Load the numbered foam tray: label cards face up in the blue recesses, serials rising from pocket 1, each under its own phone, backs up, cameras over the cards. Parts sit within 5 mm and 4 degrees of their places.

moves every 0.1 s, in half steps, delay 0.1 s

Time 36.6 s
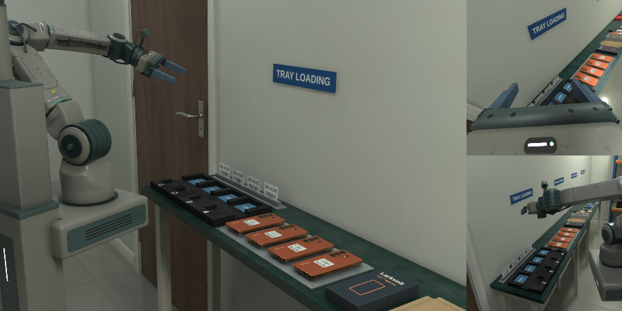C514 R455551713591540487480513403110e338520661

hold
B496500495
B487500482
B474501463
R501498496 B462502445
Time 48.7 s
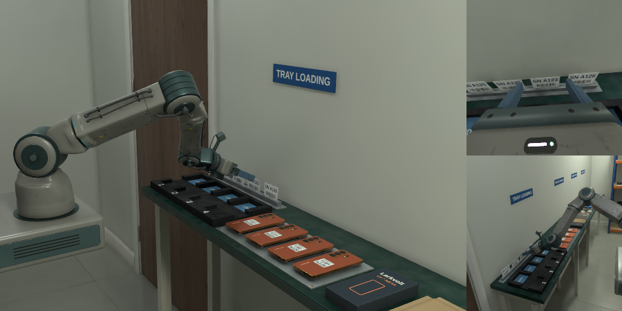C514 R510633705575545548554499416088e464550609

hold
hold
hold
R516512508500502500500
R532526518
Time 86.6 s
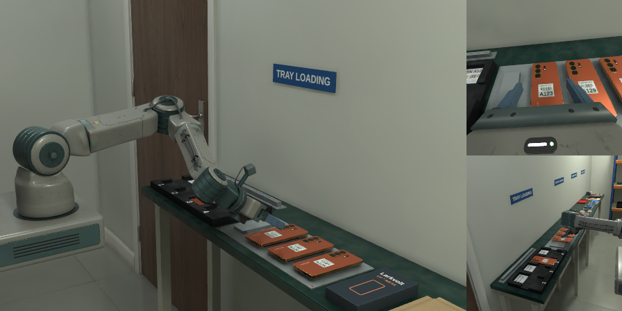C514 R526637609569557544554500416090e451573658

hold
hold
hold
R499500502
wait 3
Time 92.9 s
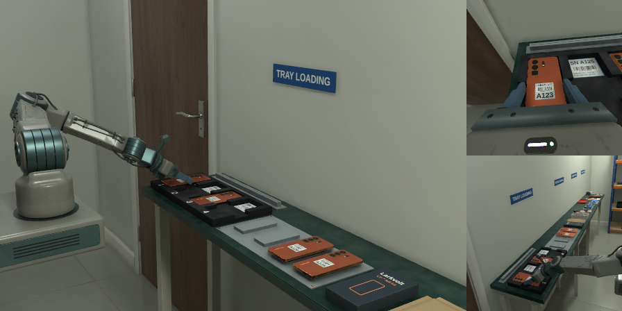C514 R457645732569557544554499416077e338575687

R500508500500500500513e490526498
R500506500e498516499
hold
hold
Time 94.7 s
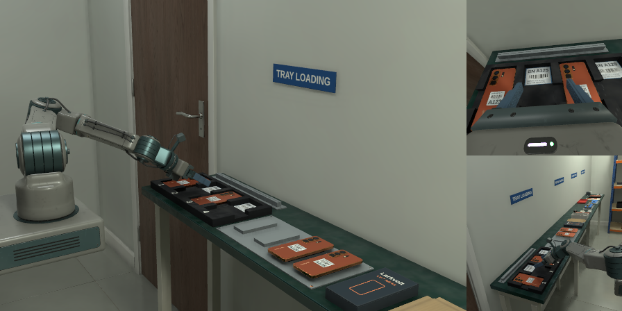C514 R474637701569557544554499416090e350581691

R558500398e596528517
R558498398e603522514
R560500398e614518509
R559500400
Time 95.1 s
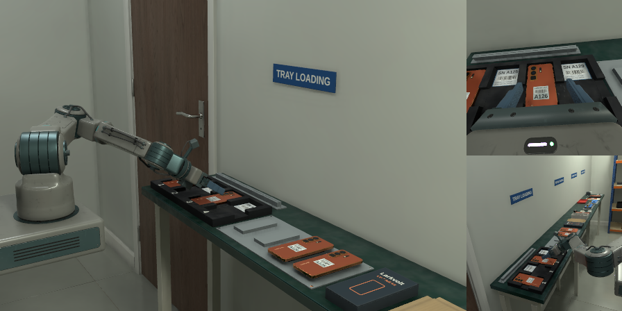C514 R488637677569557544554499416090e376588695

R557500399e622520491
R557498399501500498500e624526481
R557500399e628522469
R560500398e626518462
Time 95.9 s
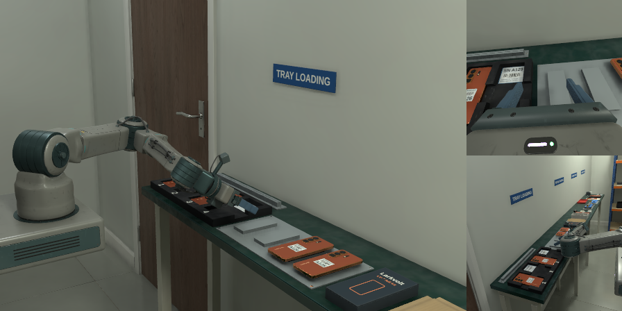C514 R512637635570556544554499416090e428590680

R558500398e610446414
R557498399e598446410
R560498398e591454401
R557500399e581474399
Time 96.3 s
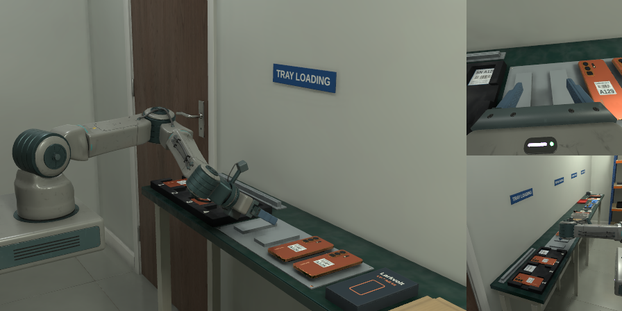C514 R523637616570556545554499416090e445582666

R557496399e569486404
R553500404e559510406
R545500423e542512426
R533498444e528506446
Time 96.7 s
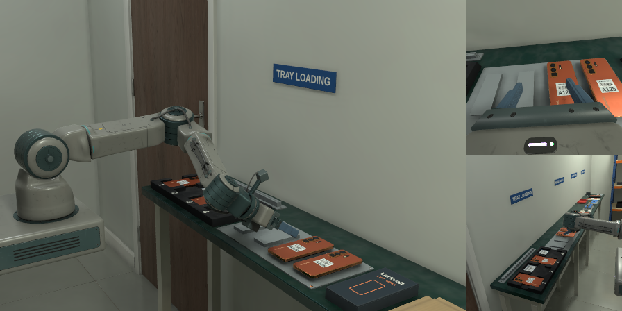C514 R535637595570556545554499416090e459580646

R515500469e515508471
hold
hold
hold
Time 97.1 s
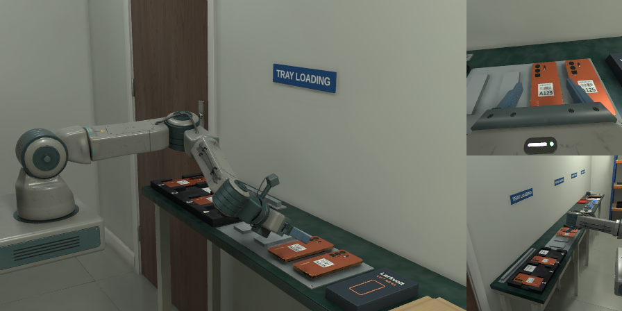C514 R539637587570556544554499416090e463581639

R512518507
R522538510
R521548512e505528493
R514542507
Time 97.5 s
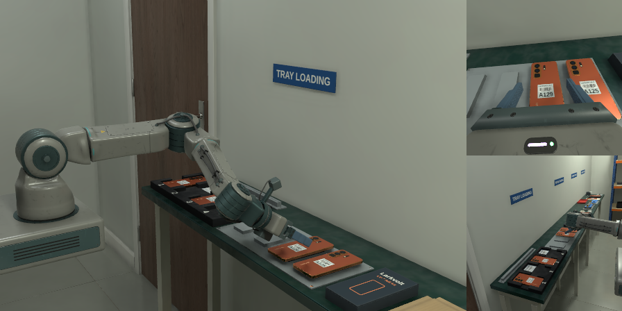C514 R542642588570556544554499416090e464584638

R506526506
hold
R500500500
R500498500502500501481
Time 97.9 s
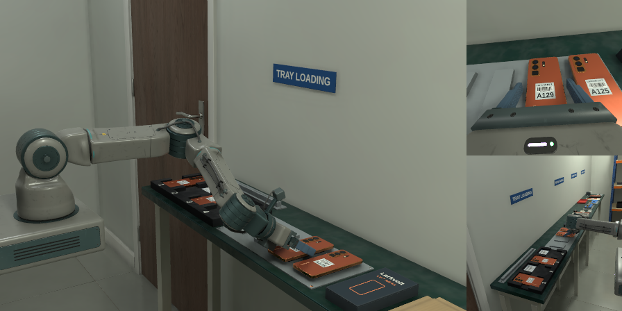C514 R543646589570556544554499416090e464586638

hold
R500500500500500500500
hold
hold
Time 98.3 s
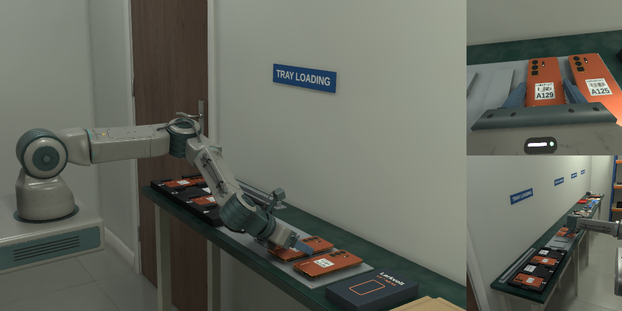C514 R544646589570556545554500416077e464586637

R500500500500500500492
hold
hold
R499472502e499492504
R495446509e493476514
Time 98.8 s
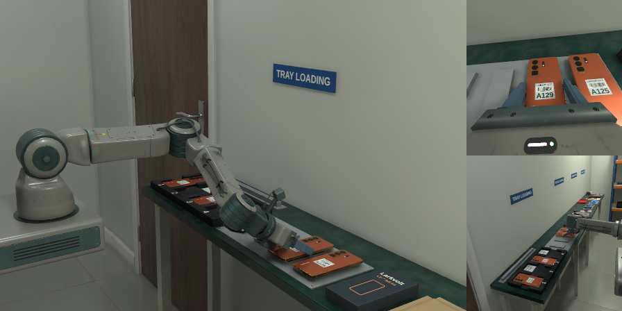C514 R544646589570556545554499416077e464586637

R477444541e475462546
R455464573e459468572
R445478593e447474587
R441492598e438478590
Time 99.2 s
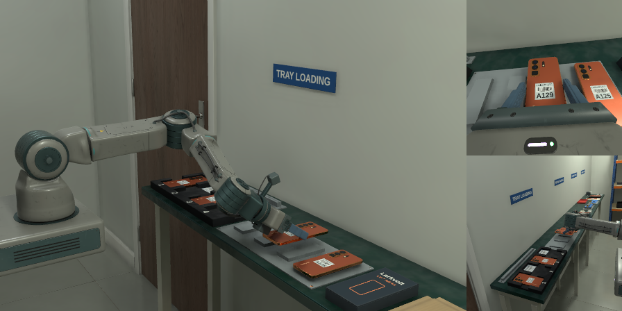C514 R539637597570556544554499416077e459580646

R441500598e434484584
R441500600e425484584
R441498598e421482578
R441500598e413480575
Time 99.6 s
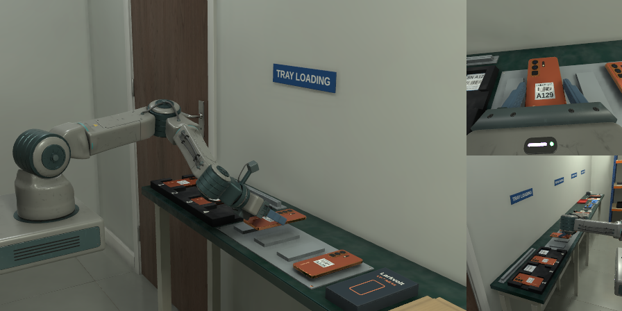C514 R527636618570556544554499416077e445576665

R441498598e410480567
R441500598e402480565
R441500598e399482557
R441498598e395480549
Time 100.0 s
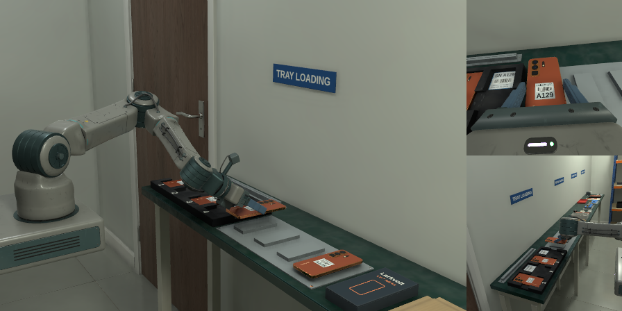C514 R513636641570556544554499416077e421571683

R442500596e390484545
R446506591e398490536
R461520567e427504525
R478530539
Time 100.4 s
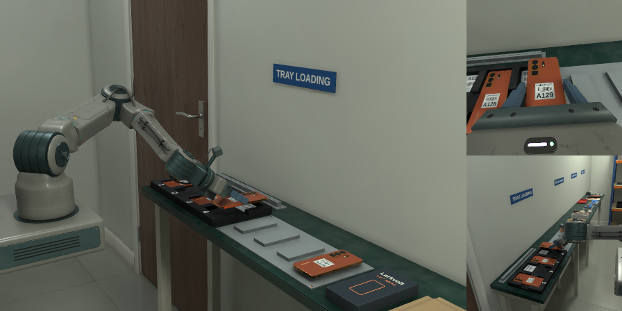C514 R501637661570556544554499416077e400570691

R491524514
hold
hold
hold
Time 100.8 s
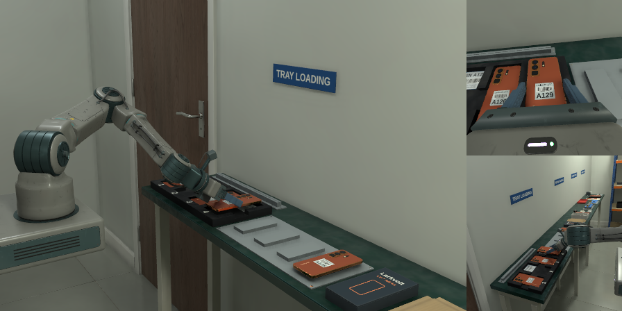C514 R500641664570556544554499416077e399571691

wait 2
R500502500
R500506500
R500508500
R500508500
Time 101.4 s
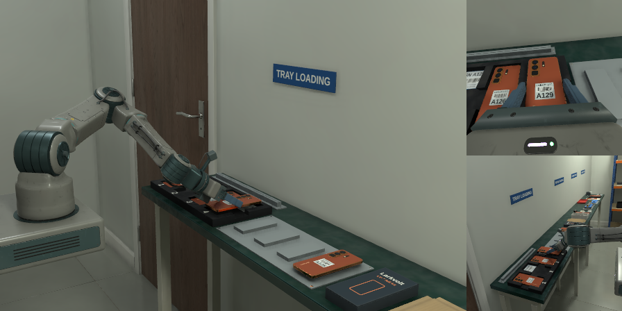C514 R500642664570556544554499416077e399572691

R500508500
R500508500
R500508500
R500508500
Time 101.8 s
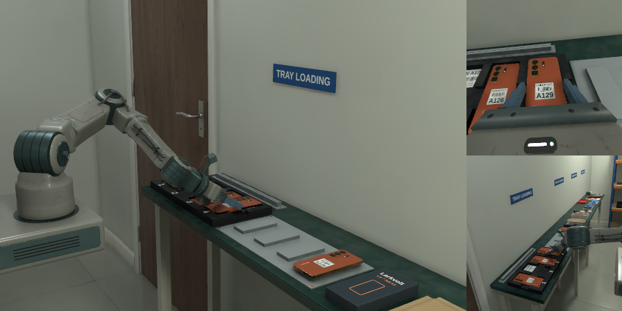C514 R500644664570556544554499416077e400574691

R500510500
R500510500
R500508500500500500513
hold
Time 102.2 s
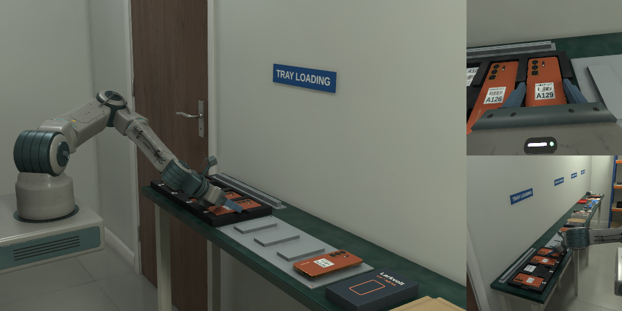C514 R500646664570556545554500416077e400575691

hold
hold
hold
hold
R501472496e494486500
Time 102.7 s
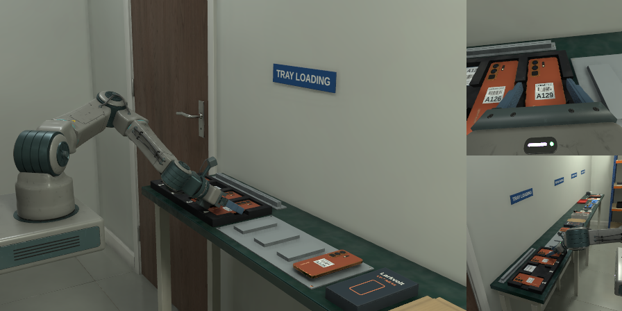C514 R500646664570556545554499416090e400575691

R507448488
R523452459
R542472426e577492475
R554488404e600512466
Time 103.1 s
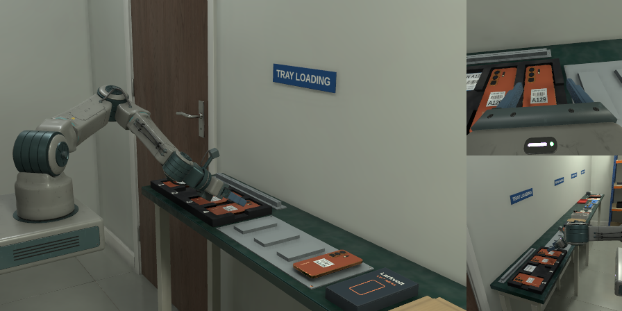C514 R503638658570556544554499416090e403570690

R555494401501500498500e607518456
R555498401e606520449
R555500401e601520443
R555500401e598520435
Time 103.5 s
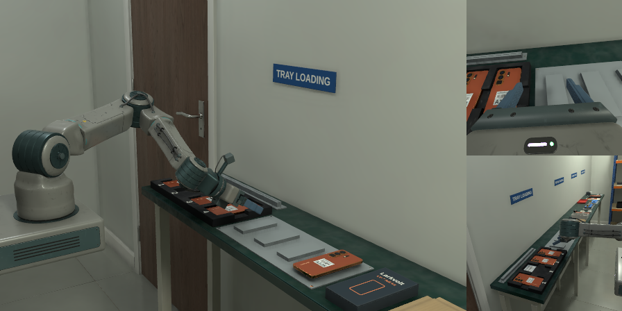C514 R514637638570556545554499416090e424573681

R555498401e590518433
R555498399e587518425
R553498400e579514422
R553498400e575518414
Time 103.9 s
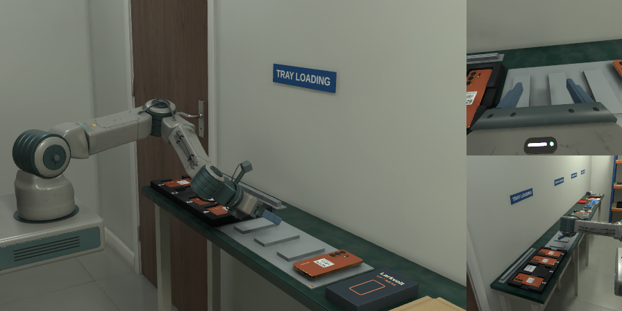C514 R527637614570556545554499416090e448578662

R555498401501500498500e567514416
R555498401e563518408
R555498401e554514409
R555500401e549514405
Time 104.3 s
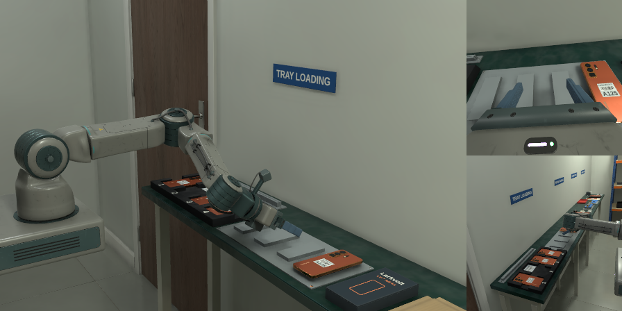C514 R537637596570555545554499416090e458580648

R555498401e545516399
R552498402e539516397
R551500406501502498500e529514402
R542498424e522512416
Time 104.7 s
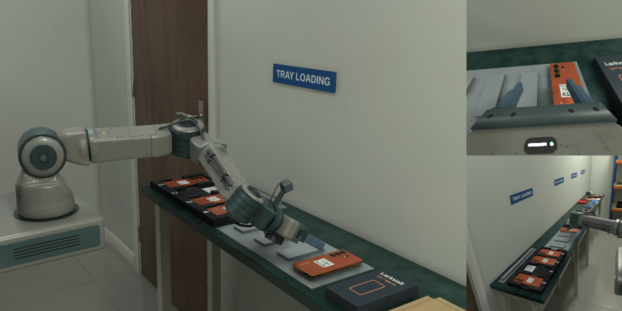C514 R550637572570555545554500416090e469584622

R530498445e511510440
R516496474
R503502491
hold
